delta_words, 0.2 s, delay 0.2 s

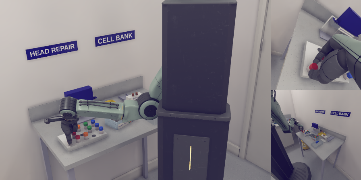R -351 762 1182, 0 100 0, -26 0 96, 8, tips 20 36 149, 21 73 150, 8 53 88, -14 48 78. Base. Camera 821, -1 40 92, 100 4 0

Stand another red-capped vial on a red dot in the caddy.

R up 33 close 8t501510497i501491498m500500494r500500496 B500500500
